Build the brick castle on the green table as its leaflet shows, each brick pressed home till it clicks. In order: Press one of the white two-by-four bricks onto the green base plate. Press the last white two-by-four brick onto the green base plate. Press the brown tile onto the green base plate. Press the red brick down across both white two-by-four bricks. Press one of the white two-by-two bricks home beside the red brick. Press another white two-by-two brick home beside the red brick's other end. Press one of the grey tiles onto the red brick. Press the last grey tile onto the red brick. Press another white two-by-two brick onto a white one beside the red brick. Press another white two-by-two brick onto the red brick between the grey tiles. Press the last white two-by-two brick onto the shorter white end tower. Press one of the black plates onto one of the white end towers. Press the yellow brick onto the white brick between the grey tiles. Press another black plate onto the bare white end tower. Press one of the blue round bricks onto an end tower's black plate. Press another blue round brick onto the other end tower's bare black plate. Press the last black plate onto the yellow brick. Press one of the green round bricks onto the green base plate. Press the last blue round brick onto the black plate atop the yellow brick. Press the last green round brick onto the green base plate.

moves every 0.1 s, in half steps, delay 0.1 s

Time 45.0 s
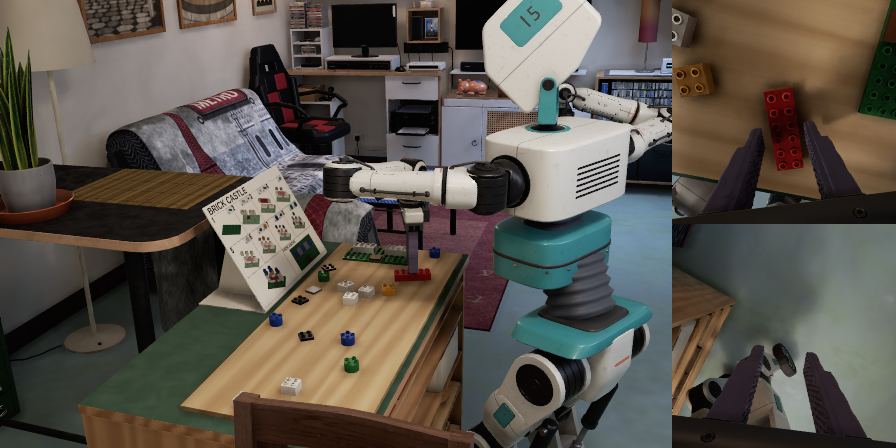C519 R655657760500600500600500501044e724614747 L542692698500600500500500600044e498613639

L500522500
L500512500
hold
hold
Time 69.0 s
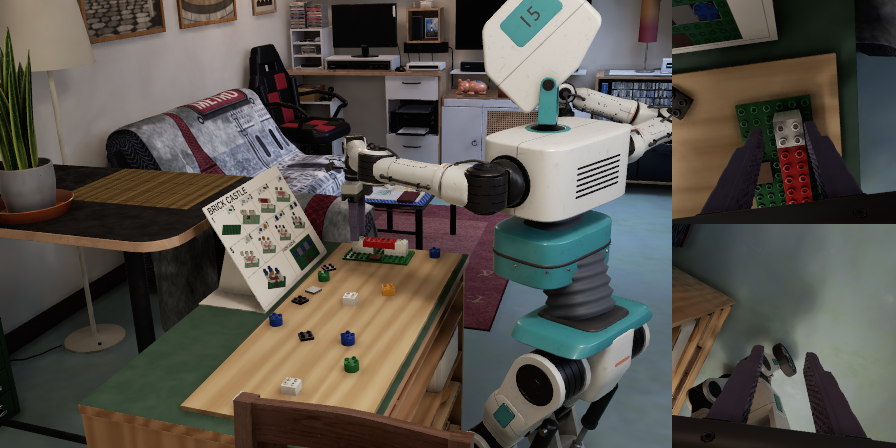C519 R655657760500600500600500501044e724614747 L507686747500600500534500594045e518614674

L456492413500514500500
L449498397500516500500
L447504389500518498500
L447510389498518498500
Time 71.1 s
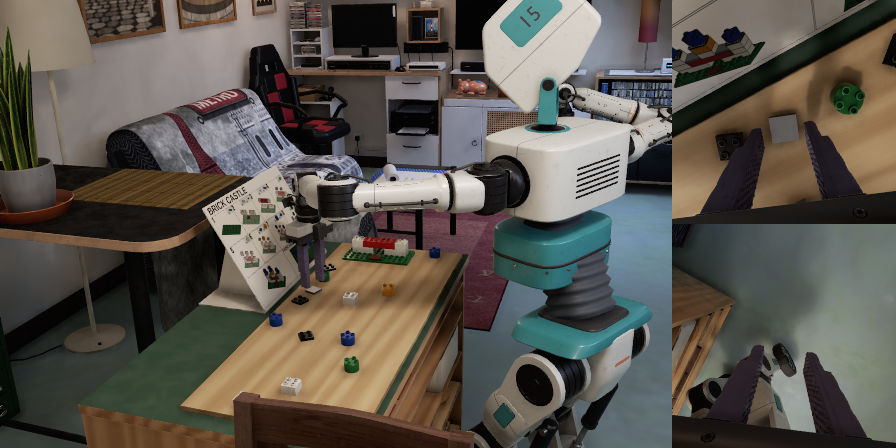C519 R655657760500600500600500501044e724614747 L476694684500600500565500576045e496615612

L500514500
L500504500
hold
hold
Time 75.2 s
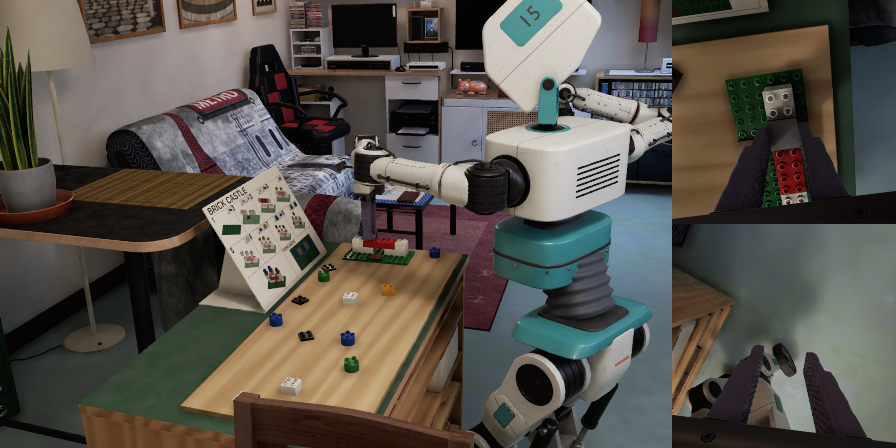C519 R655657760500600500600500501044e724614747 L516686747500600500534500594031e516613672

L500514500
L500518500
L500522500
hold
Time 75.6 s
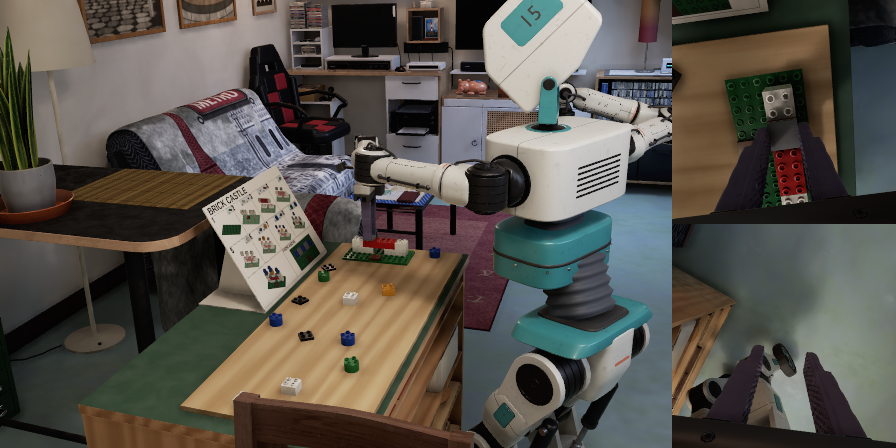C519 R655657760500600500600500501044e724614747 L516687747500600501534500594031e516614672

hold
L500508500
L500502500
hold
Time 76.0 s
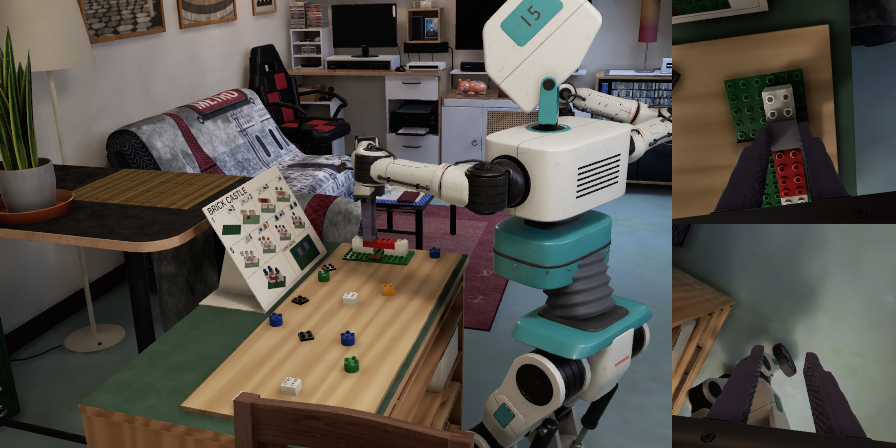C519 R655657760500600500600500501044e724614747 L516687747500600500534500594031e516614672

hold
L500502500500500500513
hold
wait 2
L500500500
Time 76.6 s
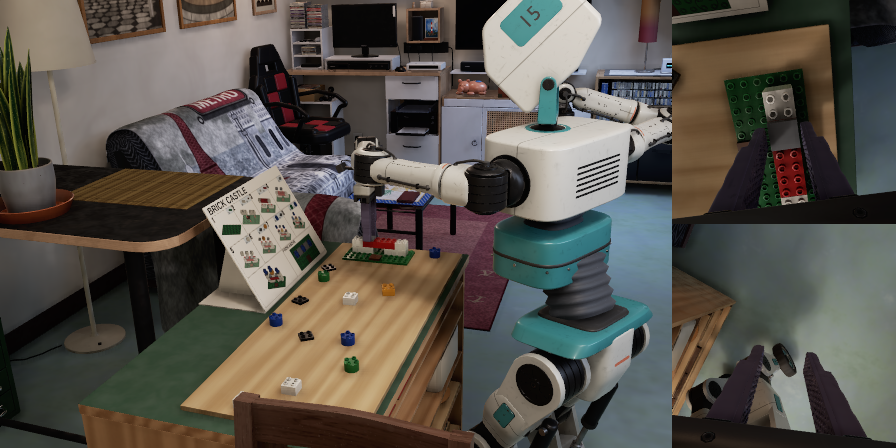C519 R655657760500600500600500501044e724614747 L516687747500600500534500594044e516614671

hold
L500498500
L500494498
L498488492
L491484474500498500500
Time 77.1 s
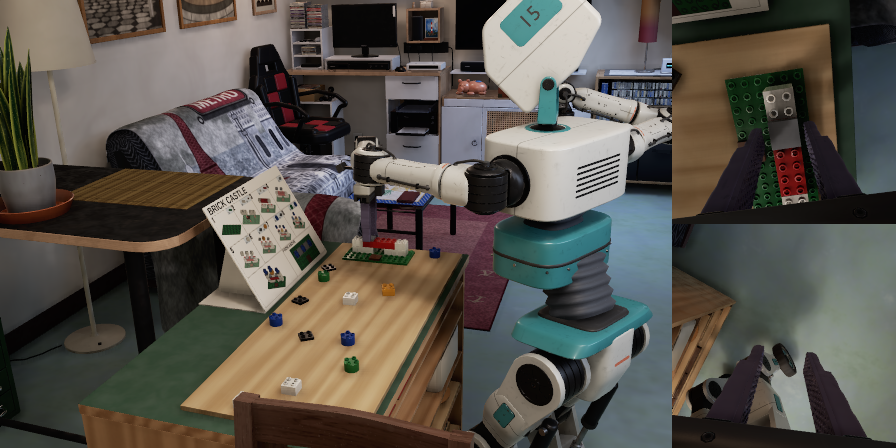C519 R655657760500600500600500501044e724614747 L516686746500600500534500594044e516614671

L485484452500496500500
L476486423500494500500
L469488399498494498500
L467490387498494498500
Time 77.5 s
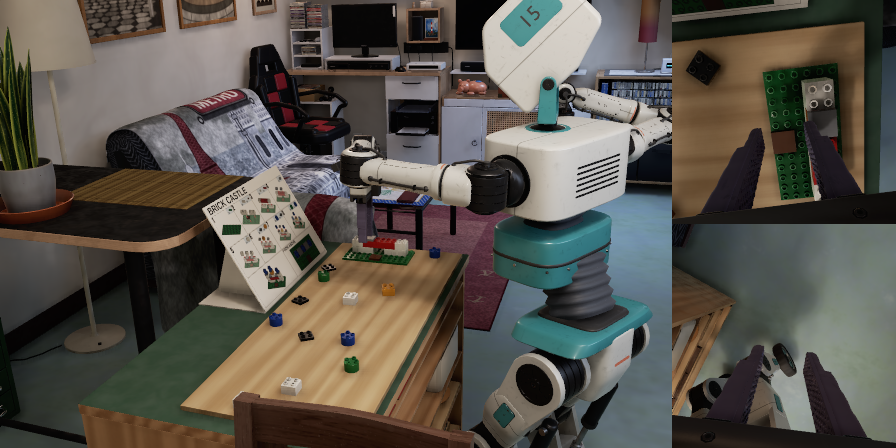C519 R655657760500600500600500501044e724614747 L512683733499600501531500595044e508611661

L467492385498494498500
L467496383498494498500e465492385
L465498381498494500500e475494383
L465498381498492500500e485500382
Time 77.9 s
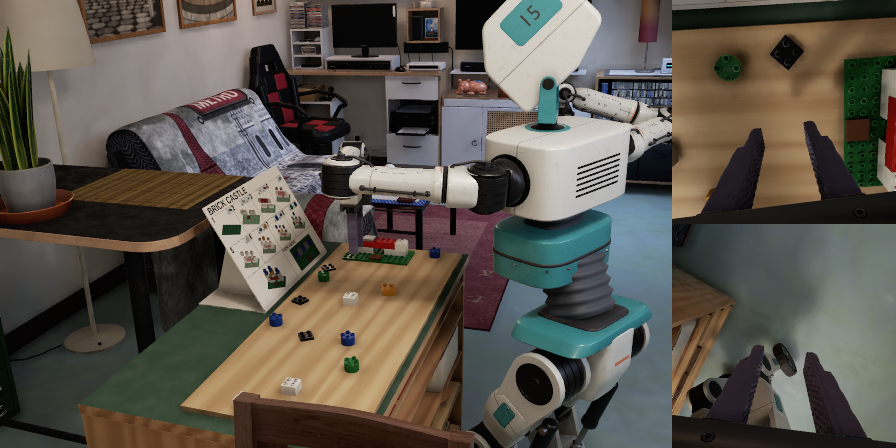C519 R655657760500600500600500501044e724613747 L504682708500600501526499596044e497609636

L465500383498492498500e495504386
L465502383498494498500e505506388
L465504381498494500500e515506388
L465504383498494500500
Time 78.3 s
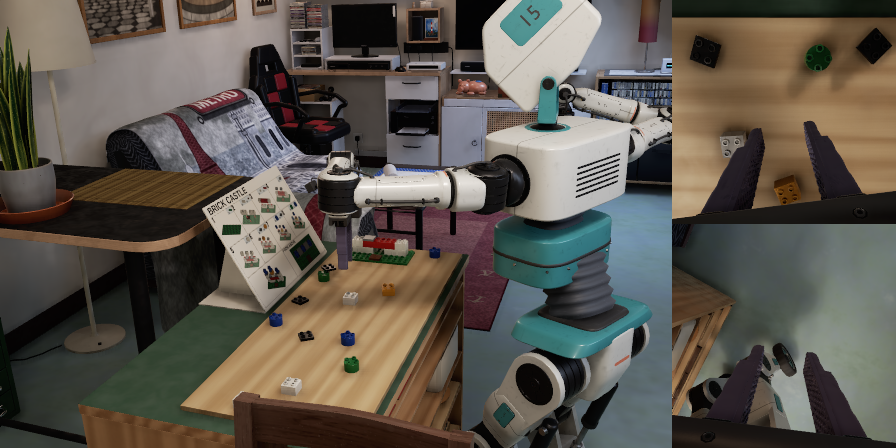C519 R655657760500600500600500501044e724613747 L497682682500600501521499598044e496610609

L465504383498492498500
L465508383498492498500
L465508383498494500500
L465508385498494500500
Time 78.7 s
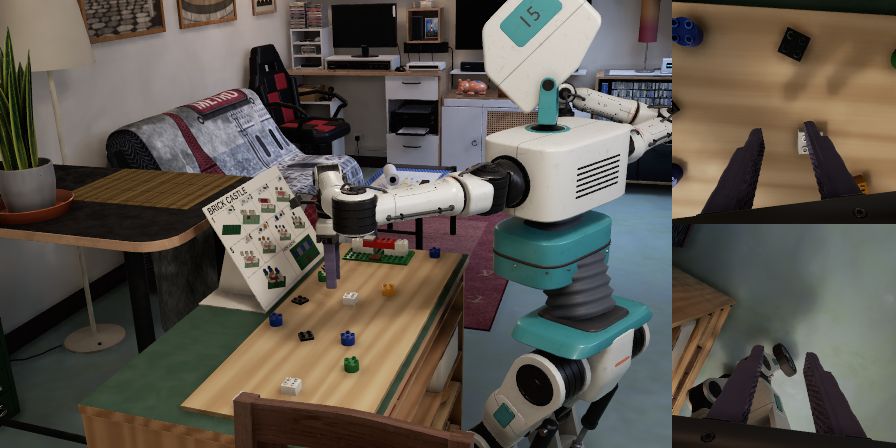C519 R655657760500600500600500501044e724614747 L489683656500600501516499599044e503613585

L467508385498494500500
L465508383498492500500
L465510383498492500500
L465510385498494500500e559512446
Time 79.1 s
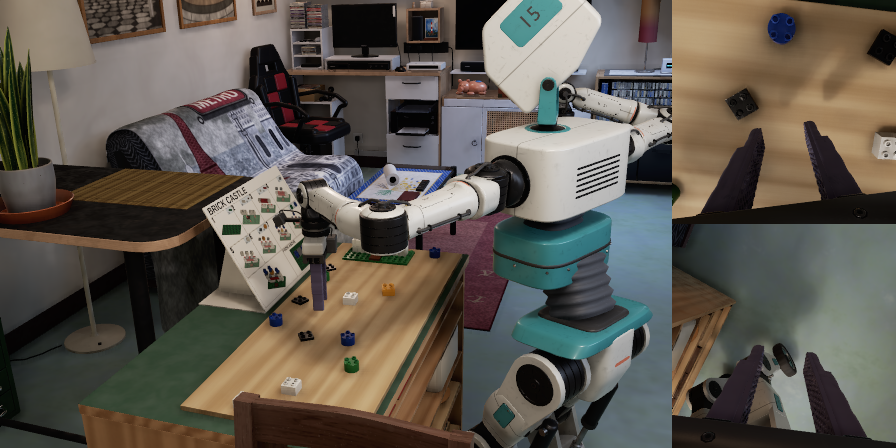C519 R655657760500600500600500501044e724614747 L481685630500600501510499599044e516615566

L465510385498494500500e555516455
L467510385498492500500
L465510383498492502500
L465508385498494502500
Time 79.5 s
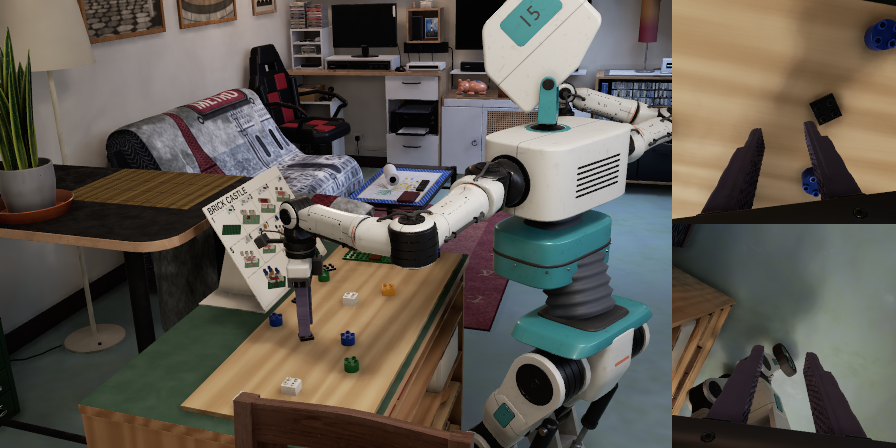C519 R655657760500600500600500501044e724614747 L474687604501600500505500600044e529618555

L465508385498494500500e528504483
L465508385500494500500e524508487
L465506385500492500500e512504494
L465506385498492502500e502498498
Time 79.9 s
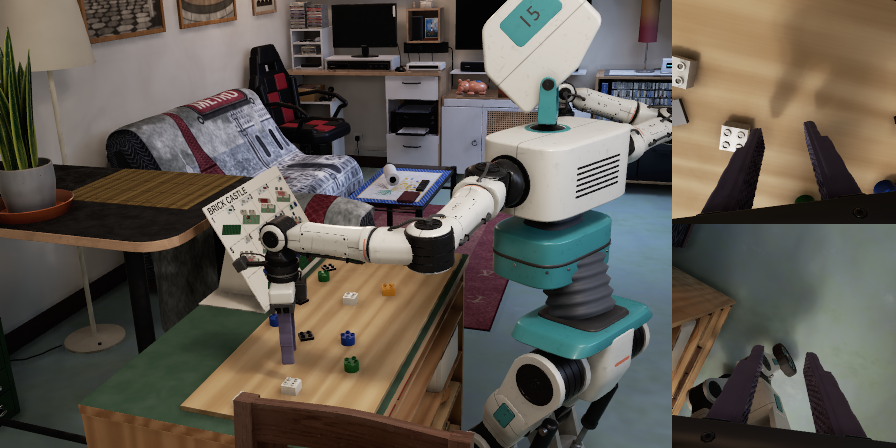C519 R655657760500600500600500501044e724614747 L466689579501600501500499600044e535619551

L467508387498494502500e494502502
L469506399498494502500
L474504417
L483502446498498500500
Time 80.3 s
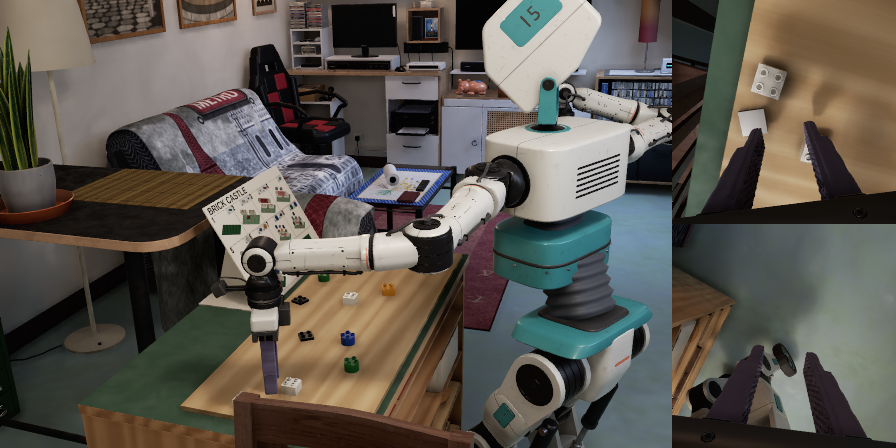C519 R655657760500600500600500501044e724614747 L459690555500600501495499600044e535619551

L489502474498498500500
L494500492
L498500498
hold
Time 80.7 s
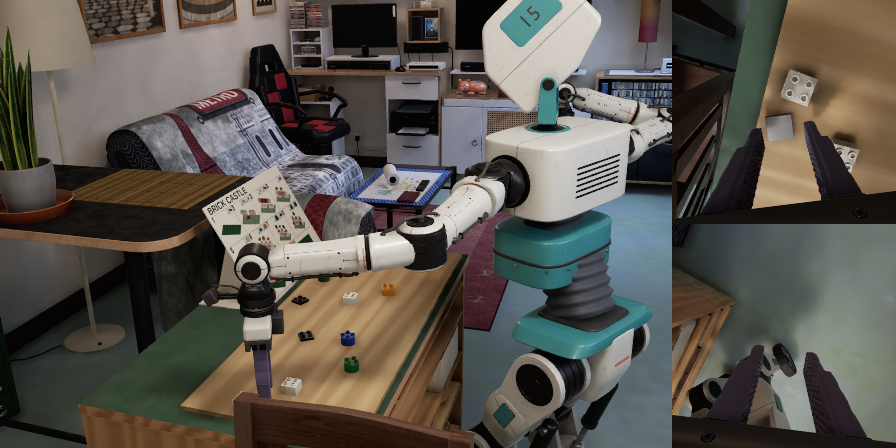C519 R655657760500600500600500501044e724614747 L458690549500600501495499600044e532618553

hold
L500504498
L502506496500502500500
L502506494
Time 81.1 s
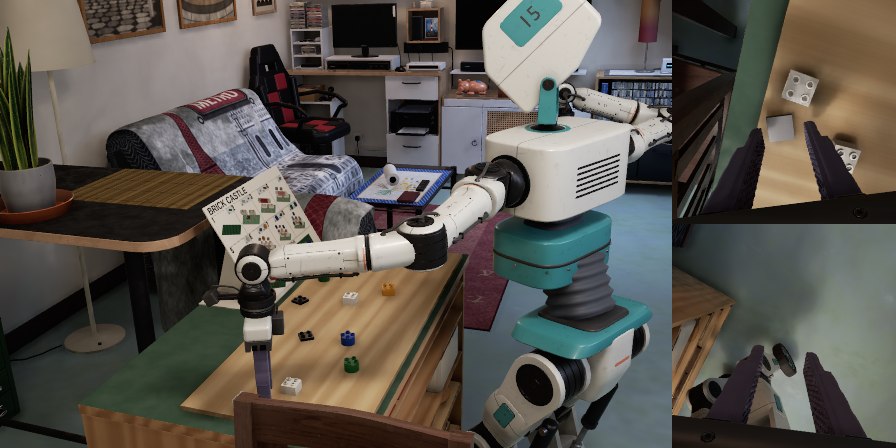C519 R655657760500600500600500501044e724614747 L458691549500600500495500600044e532618553

L502508494500502500500
L502524496
L500538498
L498530500
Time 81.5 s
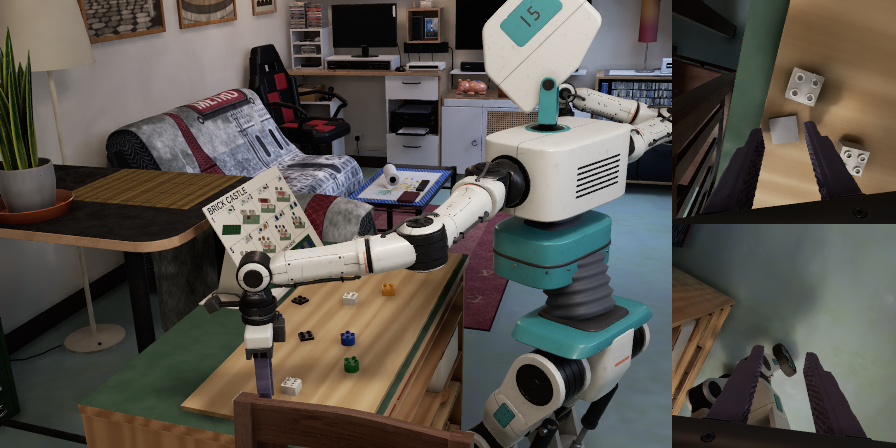C519 R655657760500600500600500501044e724614747 L458695548500600500496500600044e532619553

L500516502
hold
hold
hold
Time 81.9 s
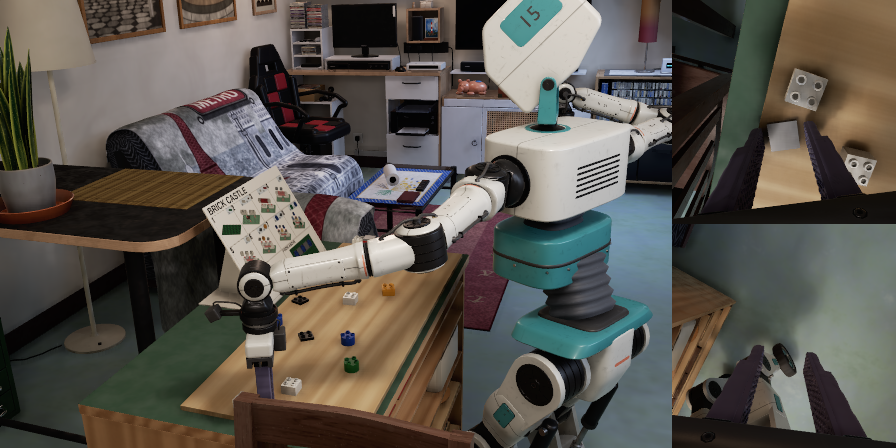C519 R655657760500600500600500501044e724614747 L458698548500600500496500600044e532619553

L500500500500500500460
L500500500500500500460
L500500500500500500460
hold
hold
L500500500500500500469
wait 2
L500496500
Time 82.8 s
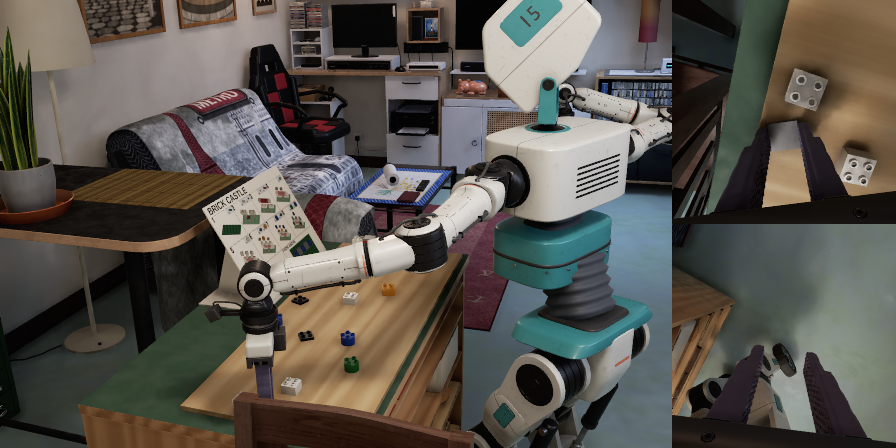C519 R655657760500600500600500501044e724614747 L458698548500600500496500600031e532619553

L500486500e506502498
L500478500e506502498
L500472502e506498498
L504472516e508496496
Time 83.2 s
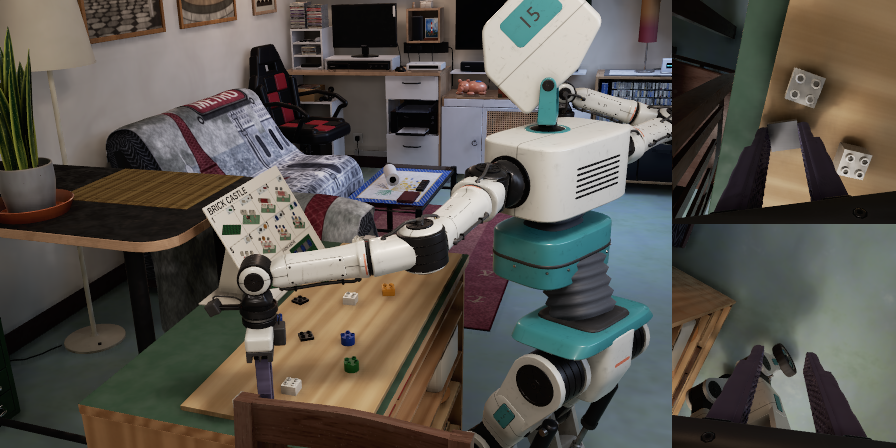C519 R655657760500600500600500501044e724614747 L458695548500600500496500600031e533619553

L515474536500502500500e518498490
L524476563500504500500e522498487
L534478589500506498500e524498487
L539480605500506498500e518502492
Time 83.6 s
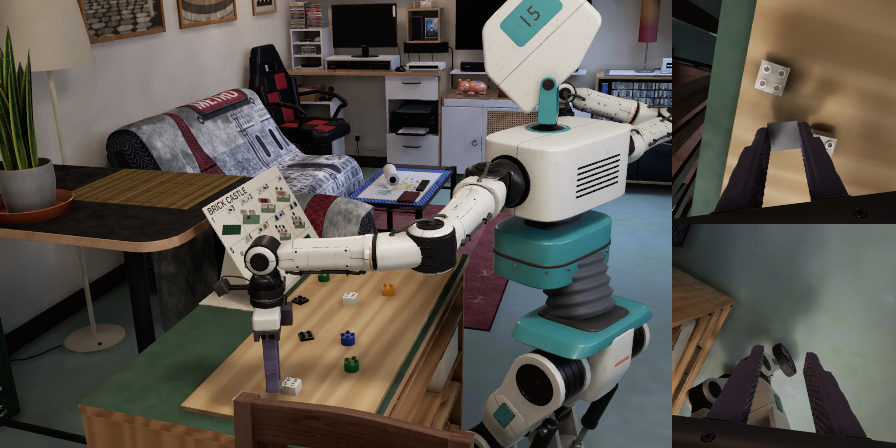C519 R655657760500600500600500501044e724614747 L462689559499600500498500600031e536619551

L543484613502506498500
L543486615502506498500
L545488615502506498500
L543488617502506498500e480504511
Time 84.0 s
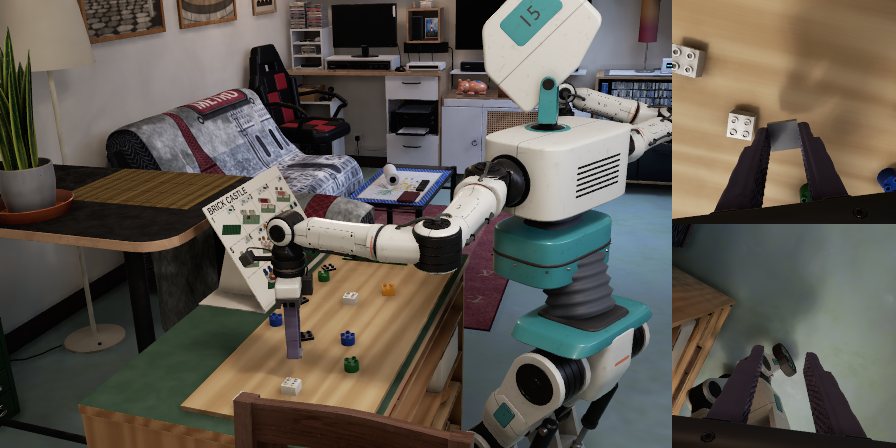C519 R655657760500600500600500501044e724613747 L471685583499600499503501600031e539618549

L543490617502506498500
L543490617502508498500
L543492615502508498500
L543494615502506500500
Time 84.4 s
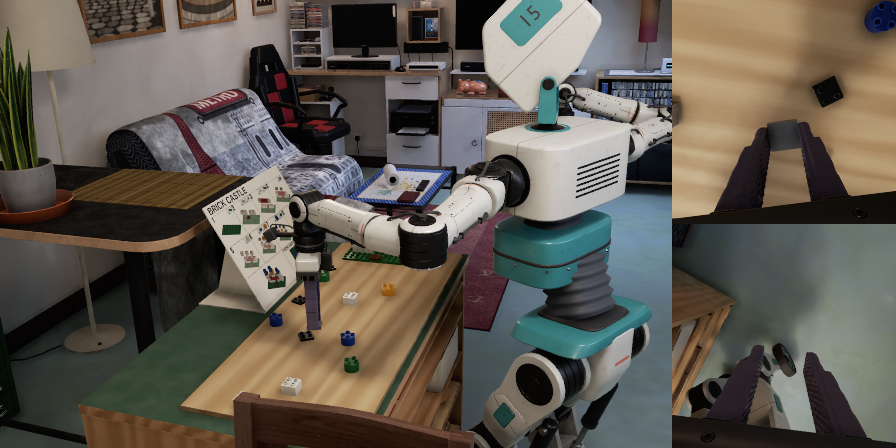C519 R655657760500600500600500501044e724613747 L481683609500600499508501600031e533618553

L543494615502506500500
L543496615502506498500
L543496615502506498500
L543498615502508500500
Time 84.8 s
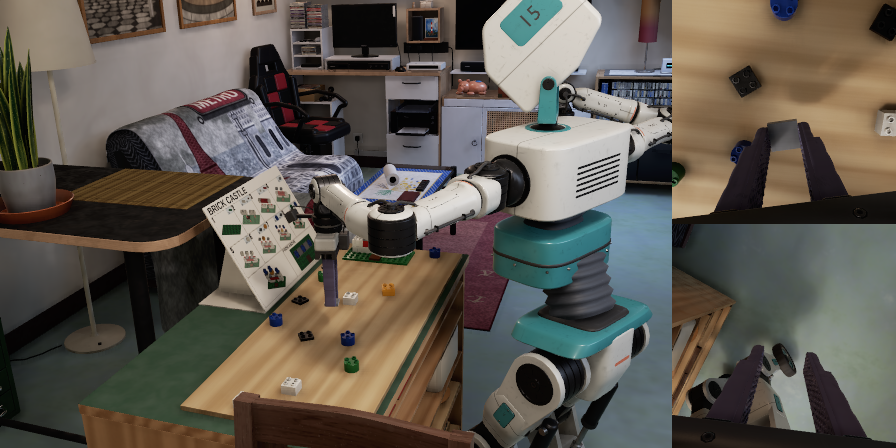C519 R655657760500600500600500501044e724613747 L490682634500600499513501599031e520615562

L543498615502508500500
L543500613500506500500
L541500613500506500500e447488605
L541500615502506500500e455482609
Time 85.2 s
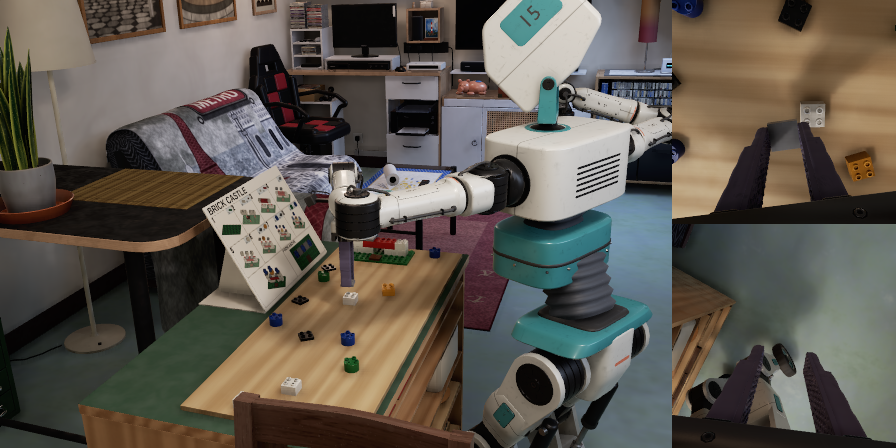C519 R655657760500600500600500501044e724613747 L500682659500600499518501598031e505614582

L543500615502506500500
L543502613502506500500
L543502613502506500500
L543502613502508500500
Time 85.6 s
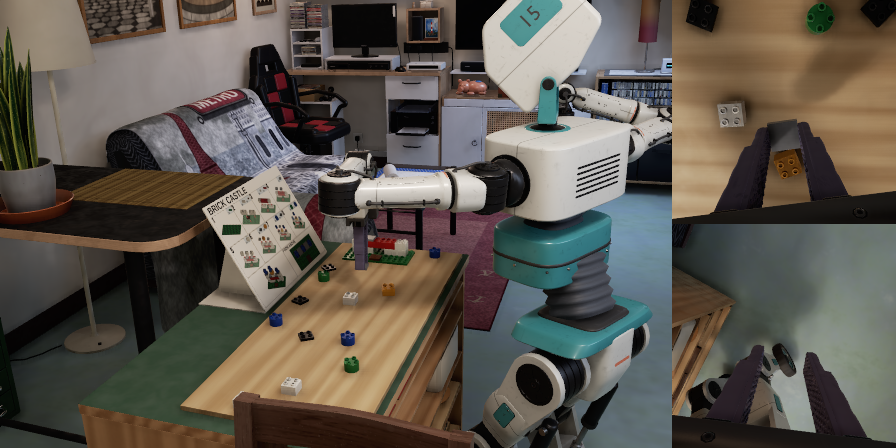C519 R655657760500600500600500501044e724614747 L509682684500600499522501597031e496611608

L543502615502508500500e505492616
L543504615502506500500
L541504615502506500500
L541504613502506500500
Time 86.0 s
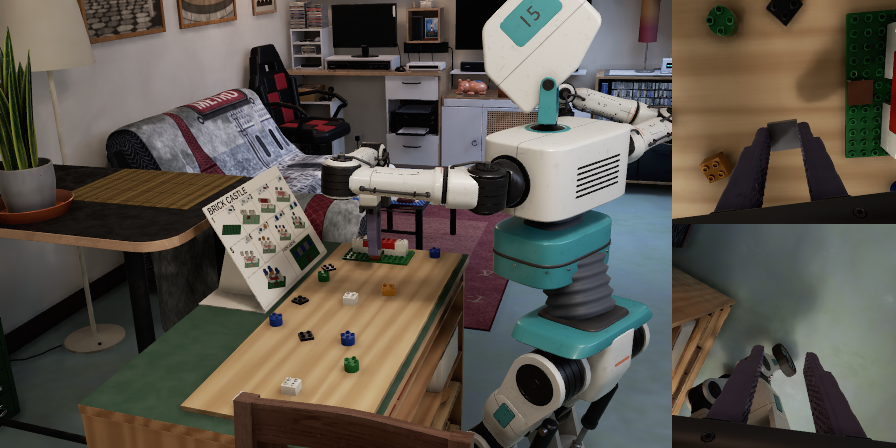C519 R655657760500600500600500501044e724614747 L519683710500600499527501596031e497610635

L541504613504506500500
L539504605504506500500
L532504593502506502500
L524504569502506502500
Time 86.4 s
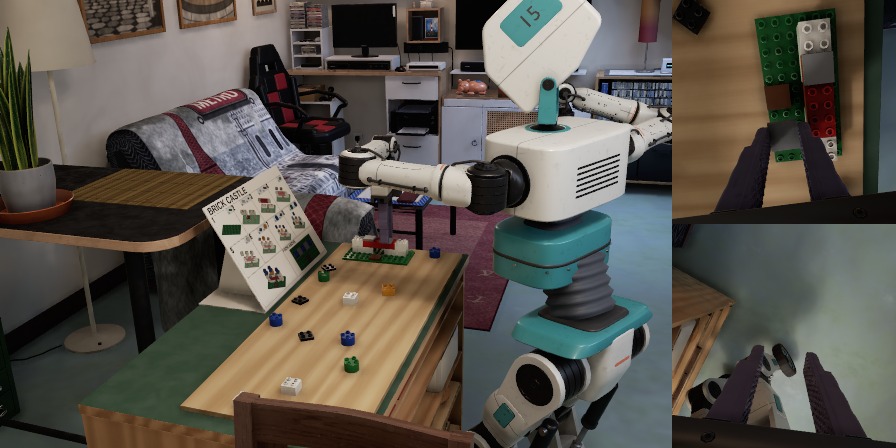C519 R655657760500600500600500501044e724614747 L528683734501600499532501595031e507611659

L513506540
L502504516
L498502504
hold
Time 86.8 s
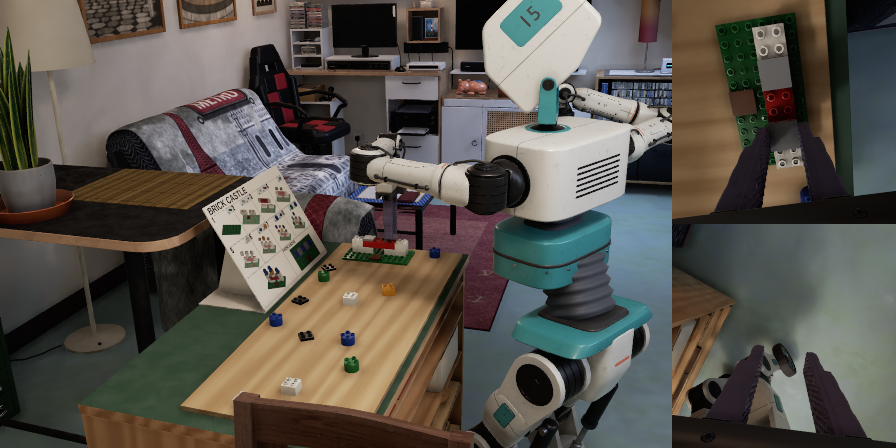C519 R655657760500600500600500501044e724614747 L531684741500600500534500594031e513612669

hold
hold
L500500500
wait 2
L500502500
L500504500
L500508500
L500508500
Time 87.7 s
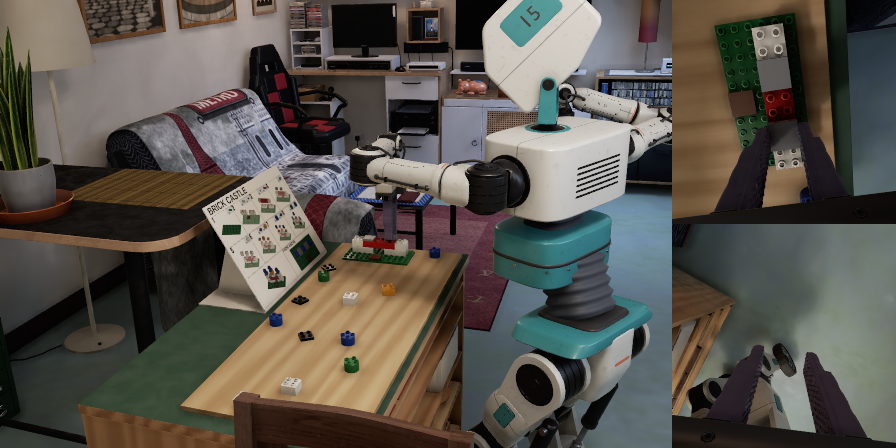C519 R655657760500600500600500501044e724614747 L531685741500600500534500594031e513612669

L500508500
L500508500
L500512500
L500516500
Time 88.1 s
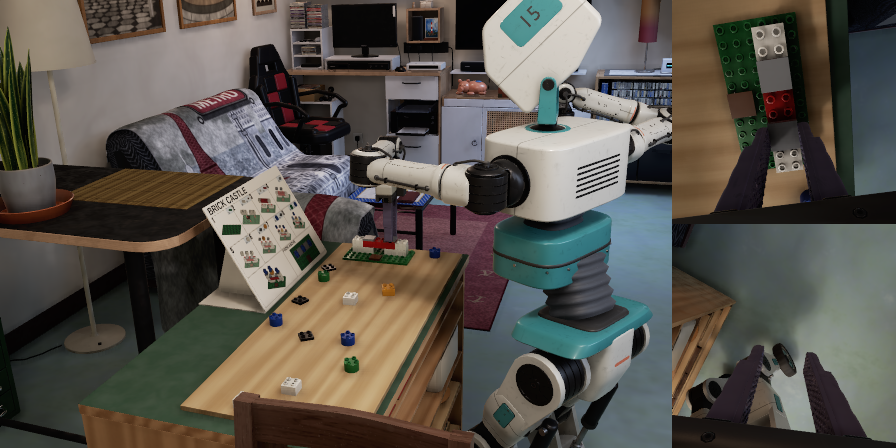C519 R655657760500600500600500501044e724614747 L531686741500600500534500594031e514613669

L500520500
L500520500
hold
hold
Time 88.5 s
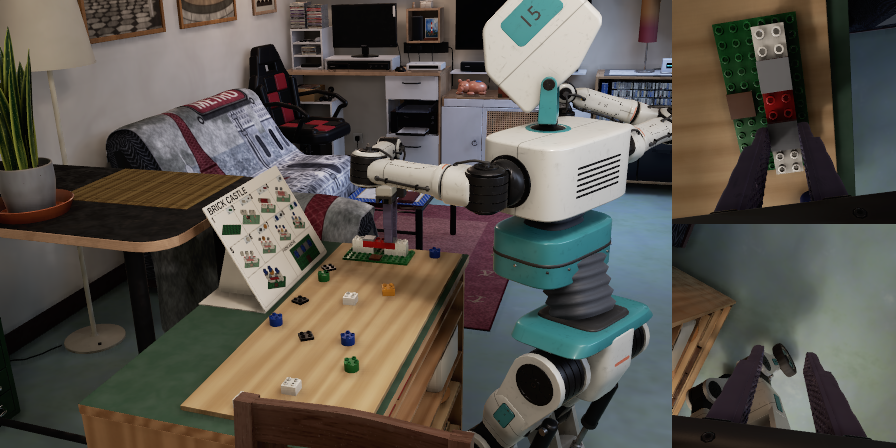C519 R655657760500600500600500501044e724614747 L531687741500600500534500594031e514614669

L500510500
L500504500
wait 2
L500504500500500500513
hold
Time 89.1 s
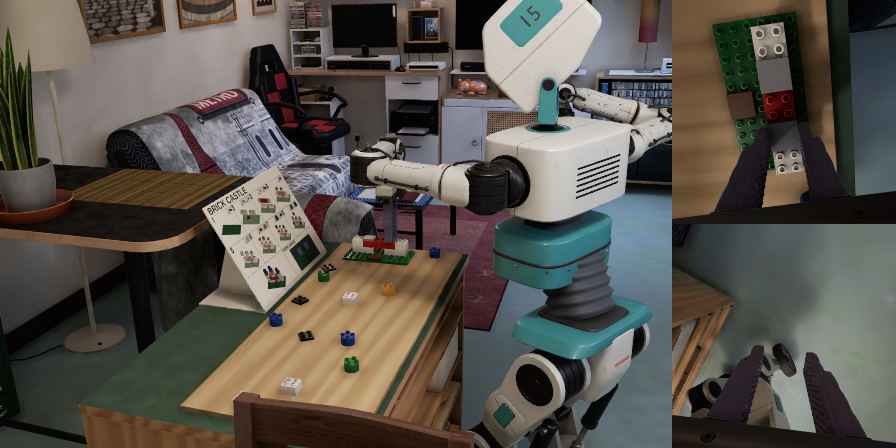C519 R655657760500600500600500501044e724614747 L531687741500600500534500594031e513614669

hold
hold
L500502500
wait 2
L500494498
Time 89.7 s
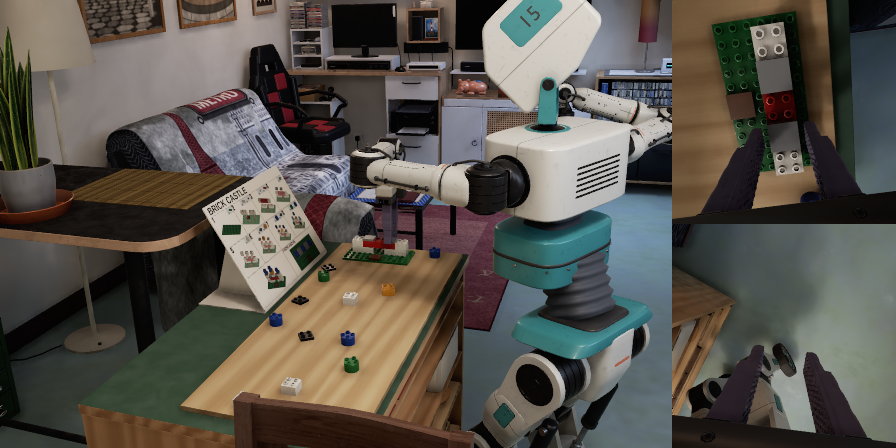C519 R655657760500600500600500501044e724614747 L531687741500600500534500594044e513614669

L498488494
L489484476
L481484454
L470488427500498500500
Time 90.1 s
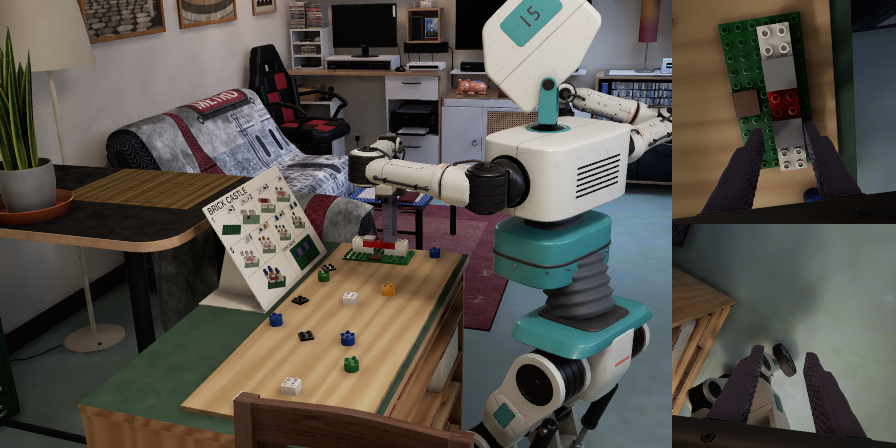C519 R655657760500600500600500501044e724614747 L530685739500600500534500594044e512612666

L461496405
L457502393498498498500
L455506389498498498500e459496395
L455508389e467498389
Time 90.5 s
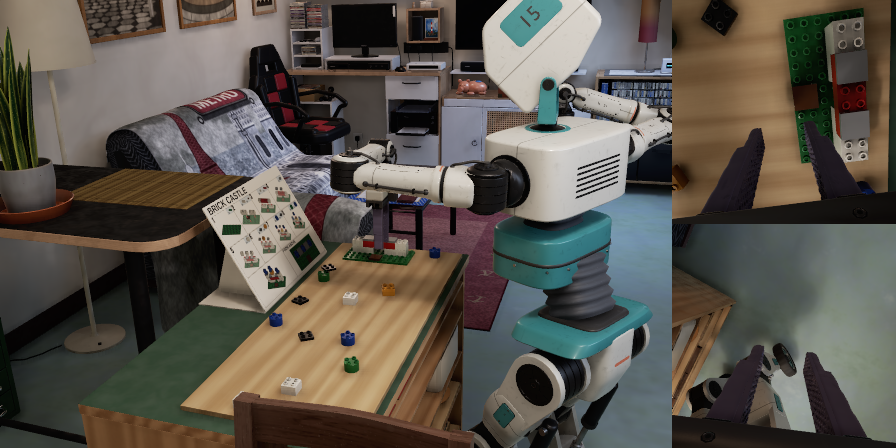C519 R655657760500600500600500501044e724614747 L522684720500600501532499595044e501611647

L457510389498498500500e477502389
L455514389e487504388
L455516389498498498500e495508384
L455514389498498498500
